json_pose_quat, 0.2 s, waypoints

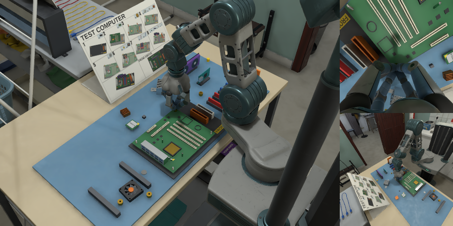R 489 -58 67, 0 0 -100, 98 18 0, 3, tips 0 -11 157, 11 0 158, 0 11 157, -12 0 157. Base. Camera -167 724 1070, 46 -52 -72, -75 -66 1
{"arm": {"position": [0.489, -0.058, 0.067], "rotation": [0.001, 0.642, 0.767, -0.001], "gripper": 0.003, "thumb": [0.000, -0.011, 0.157], "index": [0.011, 0.000, 0.158], "middle": [0.000, 0.011, 0.157], "ring": [-0.012, 0.000, 0.157]}, "base": [0.000, 0.000, 0.000]}

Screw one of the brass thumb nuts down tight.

{"arm": {"rotation": [-0.001, 0.421, 0.907, -0.001], "gripper": 0.000, "thumb": [0.000, -0.009, 0.156], "index": [0.006, 0.000, 0.155], "middle": [0.000, 0.007, 0.156], "ring": [-0.008, 0.000, 0.156]}}
